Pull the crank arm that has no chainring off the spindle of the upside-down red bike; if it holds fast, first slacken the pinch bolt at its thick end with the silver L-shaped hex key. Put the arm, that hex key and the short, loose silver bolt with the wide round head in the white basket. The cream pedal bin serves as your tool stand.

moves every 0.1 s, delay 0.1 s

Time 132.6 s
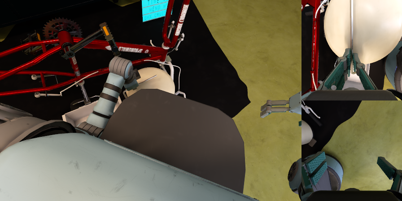C564 R614642301500600500594500465120e588603250 L479665352505598517542514410005e454617286

L519503527483502503500
L509507513492501501500
L503507504
L501504501501500499513
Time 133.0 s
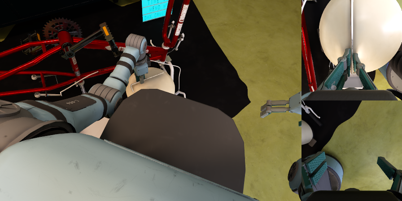C564 R614642301500600500594500465120e588603250 L484668359502600500540499408005e462607303

hold
hold
hold
hold
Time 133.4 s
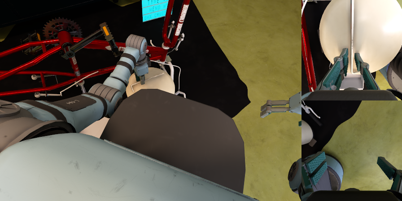C564 R614642301500600500594500465120e588603250 L484668359503600501540500408018e462607303

hold
hold
hold
L500494500
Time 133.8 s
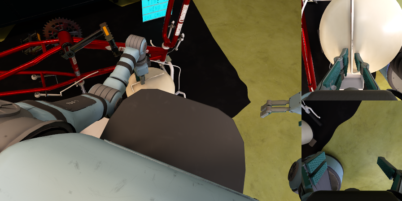C564 R614642301500600500594500465120e588603250 L484668359503600501540500408018e461607303

L500487498501500500503
L500484488504500497500
L500484476507501493505
L495479465509502489500
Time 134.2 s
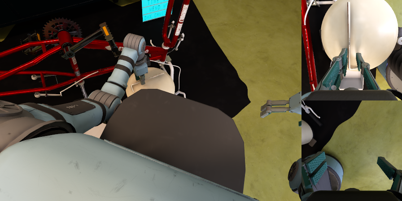C564 R614642301500600500594500465120e588603250 L484662356506600506540503408024e460610299

L487472459510503486504
L477464463510505486500
L470461474507506489503
L464458485504507493500
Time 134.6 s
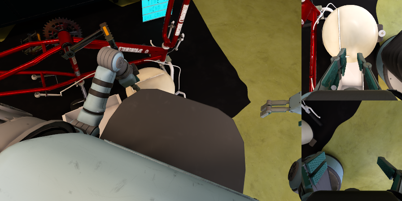C564 R614642301500600500594500465120e588603250 L475646340527594523536512407031e436619279

L461459496501508497504
L458458506499507499500
L458459514498505500503
L458459520497503500500
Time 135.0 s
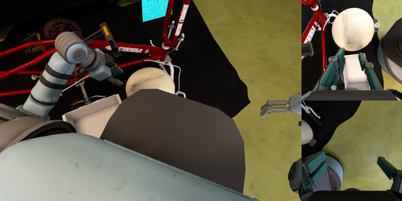C564 R614642301500600500594500465120e588603250 L461631340531592523528514405038e411608286

L460461525497502499503
L460463530497500497500
L460467533498498495504
L458473538499497491500
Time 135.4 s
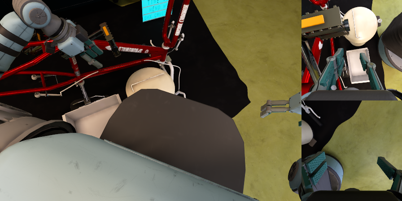C564 R614642301500600500594500465120e588603250 L444615351533593518527509404044e391582295

L458482541501495488503
L465501540503494485500
L473518538504493484495
L491526526503495490500
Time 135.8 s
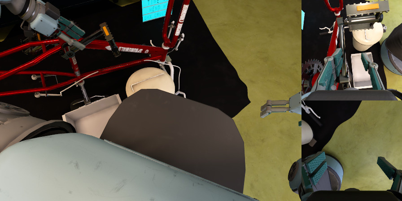C564 R614642301500600500594500465120e588603250 L429611367551584519533502406049e388574298

L506526515502497497493
L511521508
L509514505501498502460
L505508503501499502460
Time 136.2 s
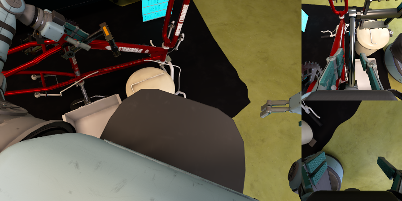C564 R614642301500600500594500465120e588603250 L431622373555580523536501407034e396583301

L502503501501499501466
hold
hold
L500500500499499500500
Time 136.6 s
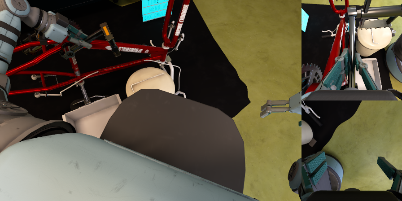C564 R614642301500600500594500465120e588603250 L431622374555581523536503407014e396584301

hold
hold
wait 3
L500500498
L501500497499497499500
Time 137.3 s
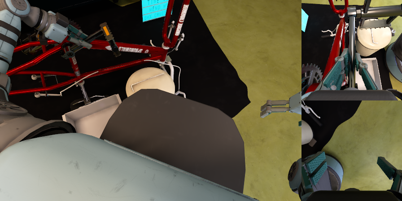C564 R614642301500600500594500465120e588603250 L431622374554581523535503406014e396584301

L502500496
L503499494
L504499492498496499500
L505499491
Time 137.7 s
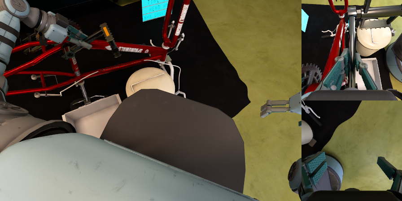C564 R614642301500600500594500465120e588603249 L432622372555580523535503407014e395583299

L505499491
L505499490498497499500
L505499490498498499500
L505500489
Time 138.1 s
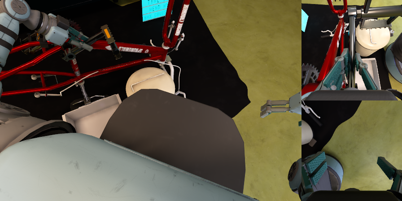C564 R614642301500600500594500465120e588603249 L433622370554581523536503407014e393582297

L505499489499499499500
L506499488
L506499488499499500500
L505499490
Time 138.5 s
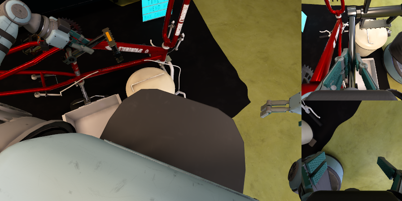C564 R614642301500600500593500465120e588603250 L435623366554581523536503407014e390581295

L503498492500501499500
L502498495
hold
hold
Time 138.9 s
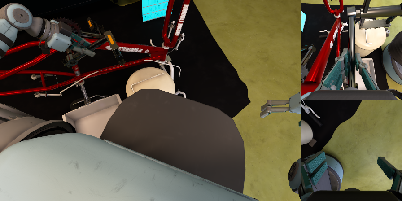C564 R614642301500600500593500465120e588603250 L436623364554581523536503407014e388578292

hold
hold
L500498500
hold
